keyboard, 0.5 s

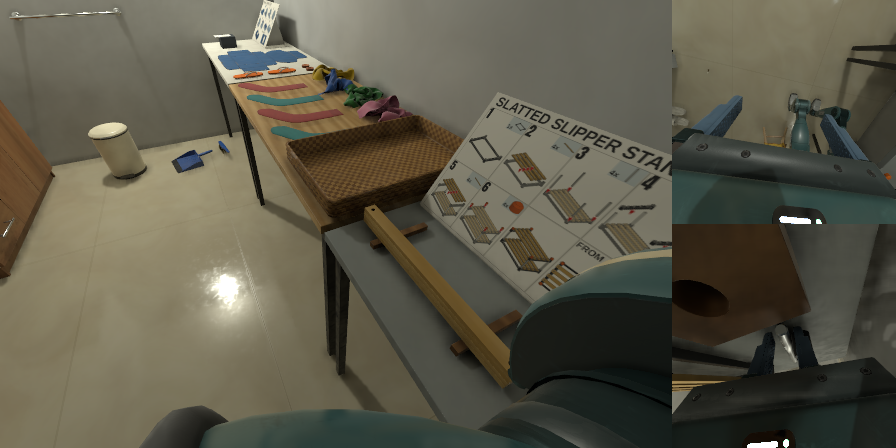R 751 454 133, 11 81 -57, 98 0 20, 27. L -447 264 113, 0 100 0, 90 0 43, 110. Base. Camera 1271, 0 67 74, 100 0 0

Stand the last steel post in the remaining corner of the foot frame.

R> a1 r4 x21
